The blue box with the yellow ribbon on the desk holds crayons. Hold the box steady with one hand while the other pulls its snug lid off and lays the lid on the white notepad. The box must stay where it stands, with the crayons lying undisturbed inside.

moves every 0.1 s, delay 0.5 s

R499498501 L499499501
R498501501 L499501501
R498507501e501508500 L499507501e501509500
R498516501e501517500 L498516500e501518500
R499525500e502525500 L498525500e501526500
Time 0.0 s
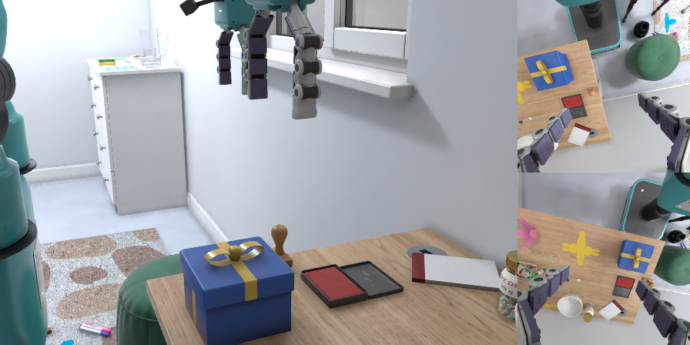C517 R501527401500600500464500593116e397444418 L486536496500600500464500593116e383446500

R499532500e503529500 L498532500e503529500
R499531500e502529500 L499531501e502530500
R499530501e502529500 L499530501e502530500
R499527501e501529500 L499528501e502529500
R498527501e501529500 L499527500e501529500
R498527500e501529500 L499527500e501529500
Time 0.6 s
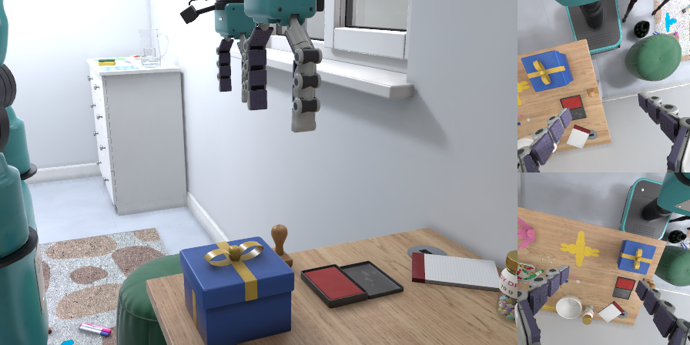C517 R501530401500600500464500593116e397448418 L486539496500600500464500593116e383450500

R499523500e500529500 L499524500e500529500
R499516500e500525500 L498517501e499525500
hold
L498502501
hold
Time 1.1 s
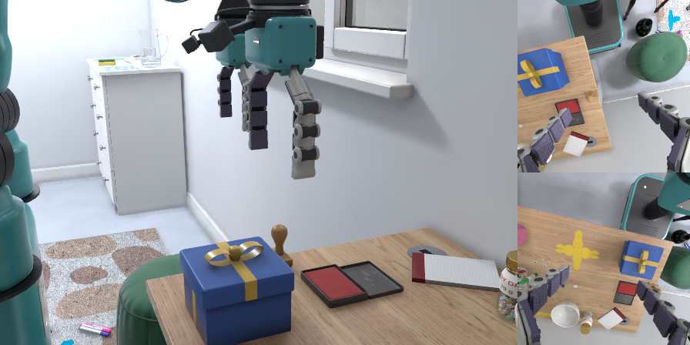C517 R501542401500600500464500593116e398459418 L486552496500600500464500593116e383461500

hold
R497501505500500499500 L494502496500503497500
R494503510501499498486 L487505489500507494500
R489507521502498496500 L473511478500512490500
R485511530502497495473 L461516467500515487487
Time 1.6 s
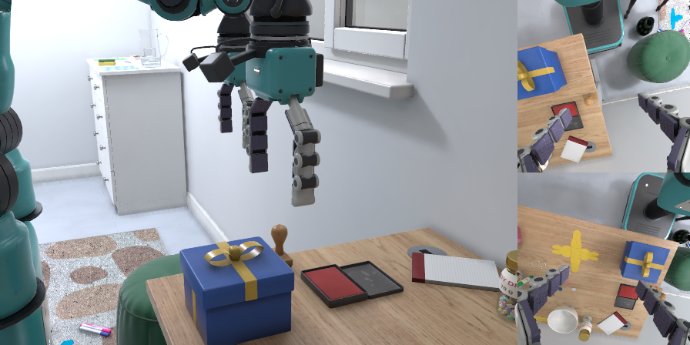C517 R501550401500600500464500593116e397468418 L485559496500600500464500593116e382469500

R482514536502497494500 L453521459499518485500
R481516539502497494484 L451524455499519484475
R481518540503497494500 L452527453499520484500
R481519540503497494482 L454529451499520484487
R481520539504497494500 L457532450499520484500
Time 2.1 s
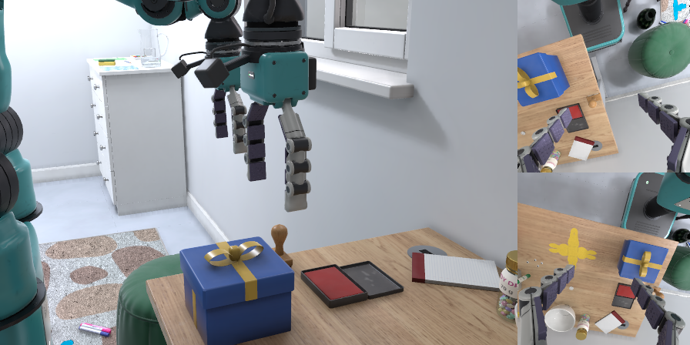C517 R500551404501600501463500593103e395468419 L483561493505600500469501595116e377469500

R481521538504497494483 L461536449499520484500
R482523537503497494500 L469541449499520484500
R483525535503497494500 L478545450498521484500
R486527530503497495500 L492545455498521484500
R488526524504496495500 L503542463499520484500
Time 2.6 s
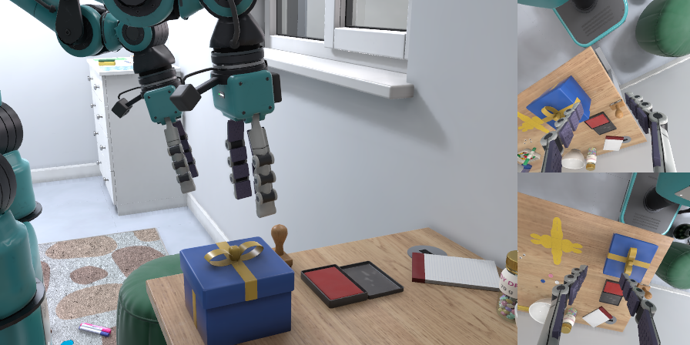C517 R493559420510599504459501591060e385469419 L463572474527596496497505600078e356468503

R492522516503497495500 L510533474499517486500
R495516510503498496500 L510523484499514490500
R497509505 L507512492500509494500
R498503503501499499500
R498500501 L501501499500502499500
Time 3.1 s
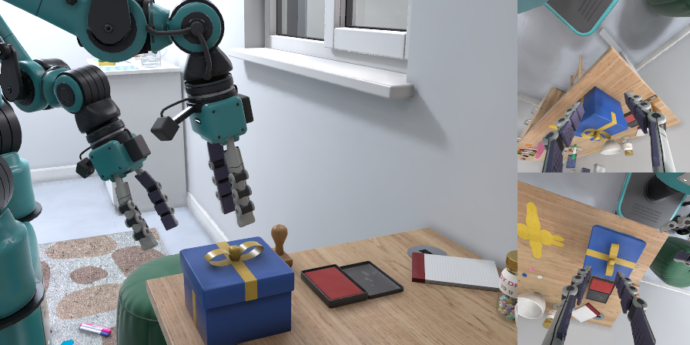C517 R486569433518598508455501589046e378470416 L454589455545588485526503597078e359468505

hold
hold
R499499500
hold
hold
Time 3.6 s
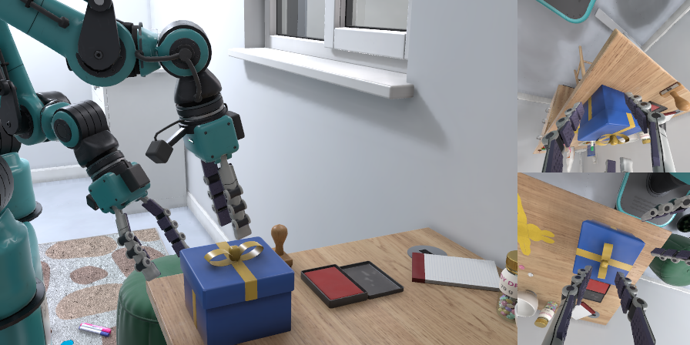C517 R485575437521597511453500588046e377470415 L457597450552582477540500592078e376469494

R499498500 L499498500
L498497500
R498497500
hold
hold
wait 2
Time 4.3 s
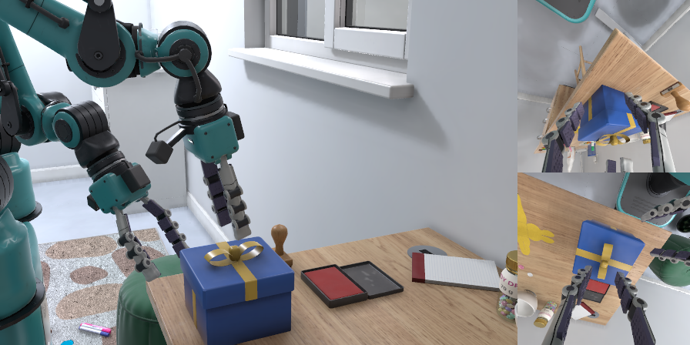C517 R485575437521597511453500588046e377470415 L457597449552582477540500592078e376469494

R500504500 L506506497
R500510500 L513512494
R501517500 L521517491
R501522500 L525518490500500500490
R500522500 L522513491
R499519500 L517508493500500500484
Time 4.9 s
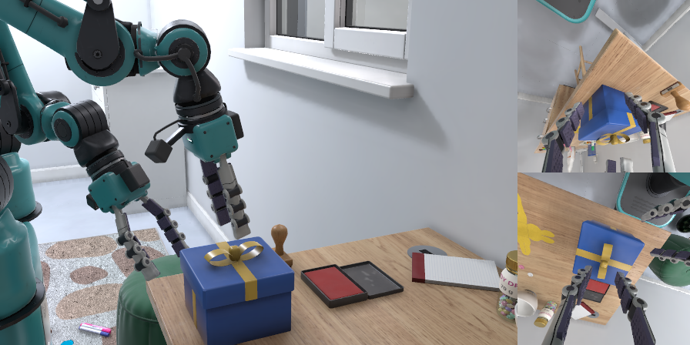C517 R485574437521597511453500588046e377470415 L457597449552582477540500592078e376469494

R498513500 L510503495
R498508501 L506500497
R499504501
hold
hold
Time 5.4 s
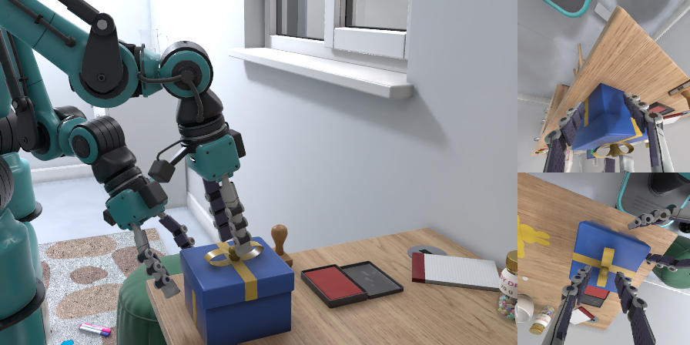C517 R485581437521597511453500588046e383469416 L465603446552582477540500592074e388472487

R499499500500500500463
hold
hold
hold
hold
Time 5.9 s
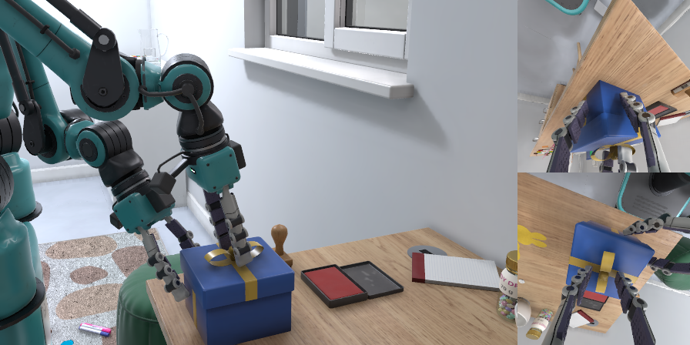C517 R485585437521597511453500588046e387468417 L468604445552582477540500592062e391473485

hold
L499498500500500500496
R498497501
R498495501
R498493501
R500490500
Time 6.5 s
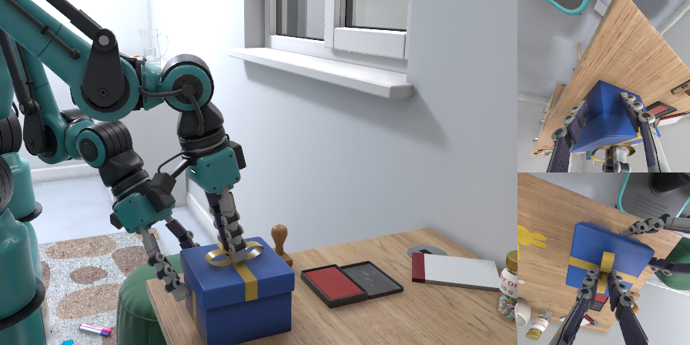C517 R485585437521597511453500588017e387468417 L468604445552582477540500592062e391473485

R500483500 L500499500
R501475499
R500470500 L500499500
R499470500
R499477500
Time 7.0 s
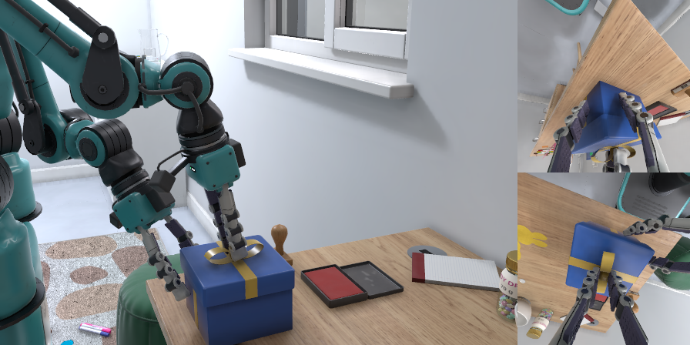C517 R485585437521597511453500588017e386468417 L468603445552582477540500592059e391473486

hold
hold
hold
hold
R507498503
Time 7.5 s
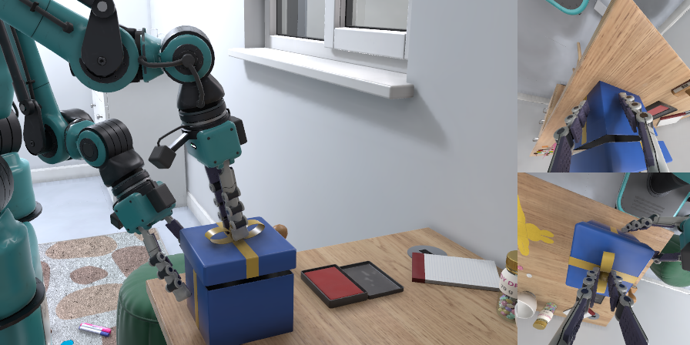C517 R486575436521597511453500588017e380469416 L468604445552582477540500592058e391473485

R517498507
R534497514
R549497519
R559498523
R563499524500501499500
R564500525
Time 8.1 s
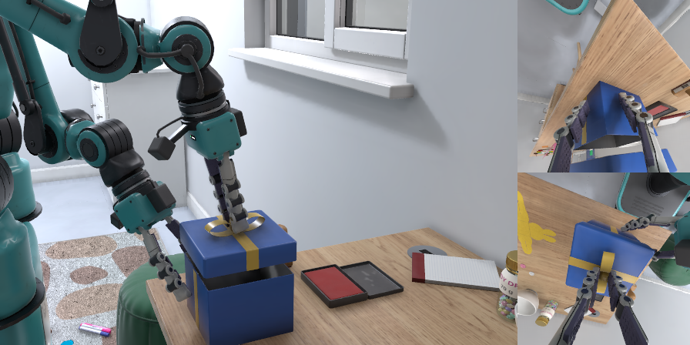C517 R486573436521597511453500588017e378470415 L468604445552582477540500592058e391473485

R565502525
R565503525
R565505525
R565506525
R565508525500501499500
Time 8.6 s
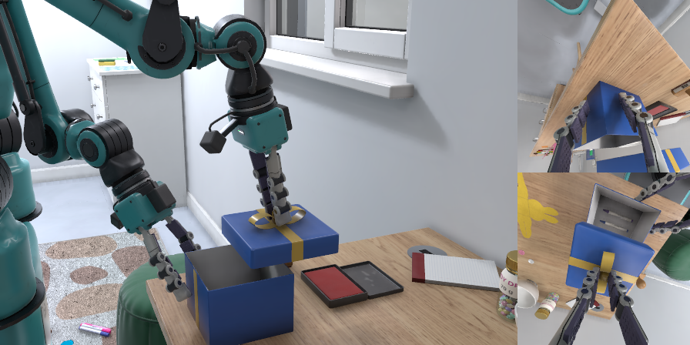C517 R504573443521597511453500588017e398468418 L468604445552582477540500592058e391473485

R565510525
R564512525
R563515524
R562517524
R562520523
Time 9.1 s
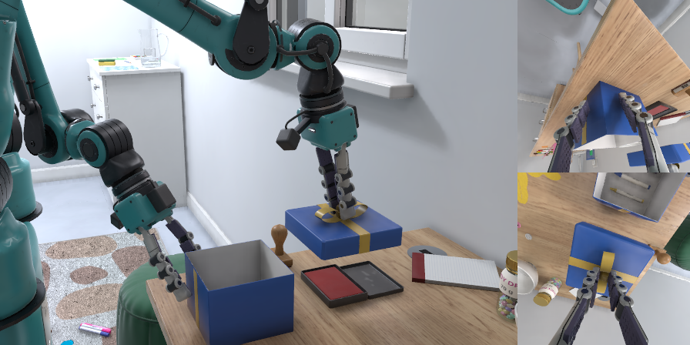C517 R530575452521597511454500589017e423472424 L468604445552582477540500592058e391473485

R561523523501501499500
R558528522
R554531520
R543533517
R532531513
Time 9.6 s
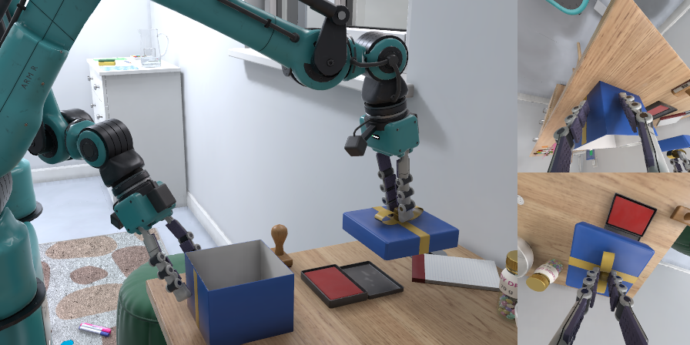C517 R553580461521597510454500589017e446483431 L468604445552582477540500592058e391473485

R520525508500501499500
R510519504
R504512502
R501508501
hold
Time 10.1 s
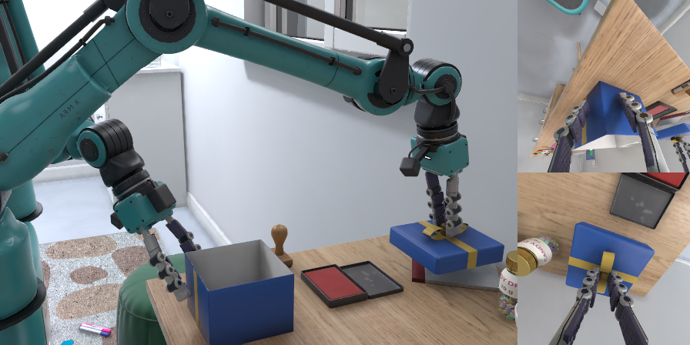C517 R577591469521597511455500589017e465503436 L468604445552582477540500592058e391473485

hold
hold
R499499500500500500529 L499498500500500500526
hold
hold
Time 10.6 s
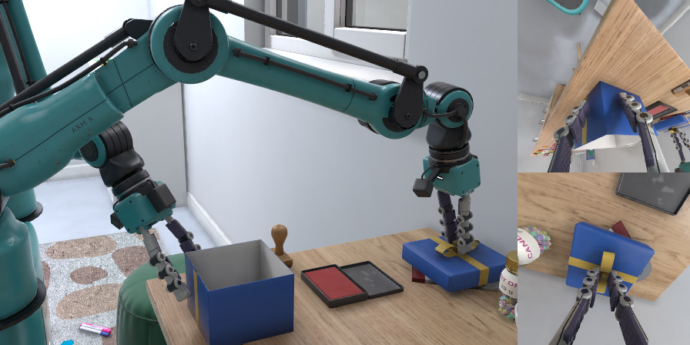C517 R584601472522597511456500590017e470511438 L468604445552582477540500592058e391473485

L499499501
hold
hold
R499496501 L499498501
R499490501 L494496502
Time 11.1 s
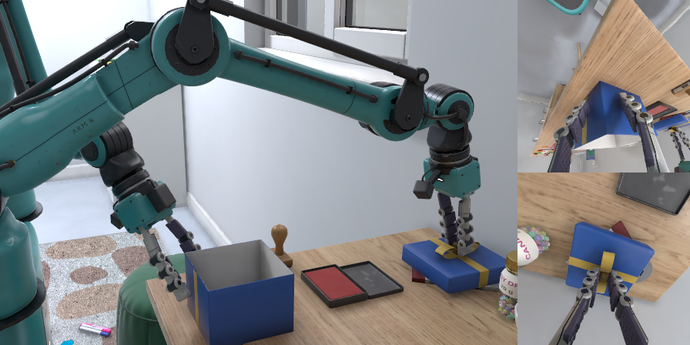C517 R584601472521597511456500590022e471512438 L468604445552582477540500592063e391473485

R498482500 L488492505
R496467500 L478483509
R492454500 L470473513
R488445500 L468463514
R484444500 L470459513
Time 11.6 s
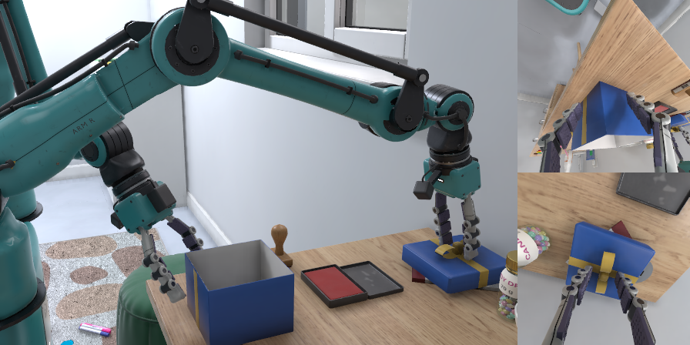C517 R584601472521597511456500590046e471512438 L468604445552582477540500592084e391473485

R483453499 L477462510
R485465499 L484470507
R490478499 L491481504
hold
L498495500
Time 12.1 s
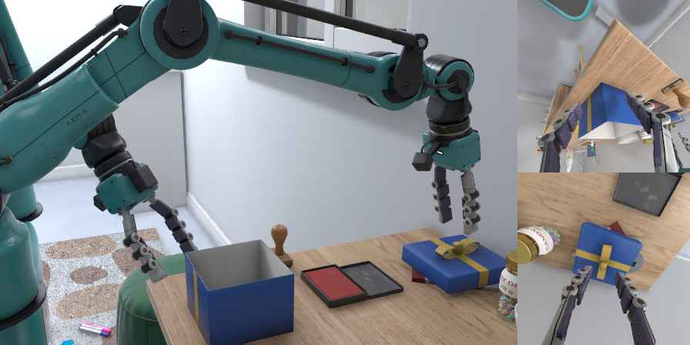C517 R582587472521597511456500590046e468506437 L459595449552582477540500592084e378469493

hold
hold
hold
hold
hold
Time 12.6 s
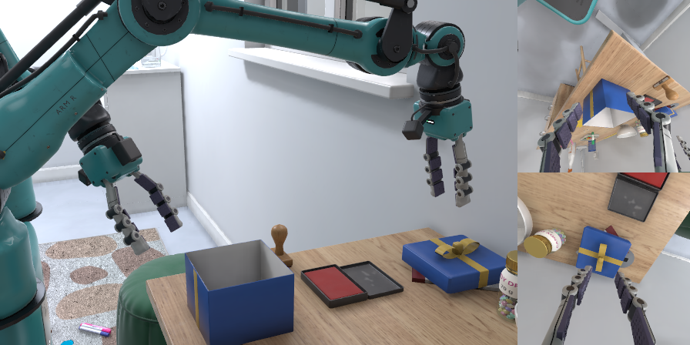C517 R578576471522597511456500590046e462499436 L454586451552582477540500592084e359468505

hold
R499498501
hold
hold
hold
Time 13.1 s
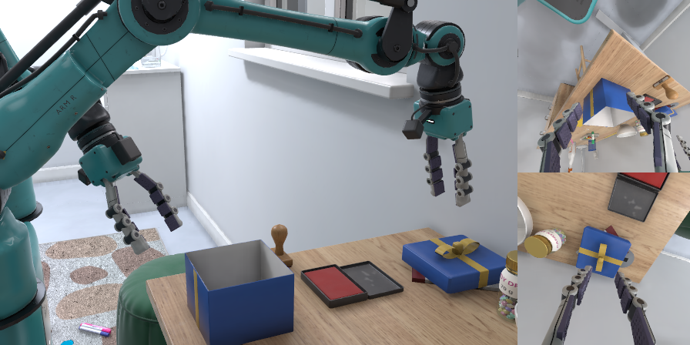C517 R578576471521597511456500590046e462499436 L454586451552582477540500592084e358468505

hold
hold
hold
hold
hold
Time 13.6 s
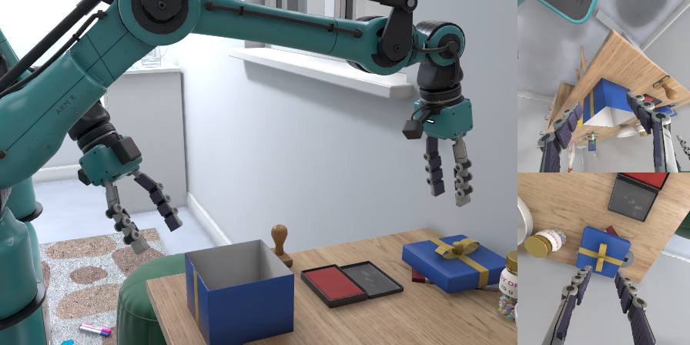C517 R578576471521597511456500590046e462499436 L454586451552582477540500592084e358468505

done
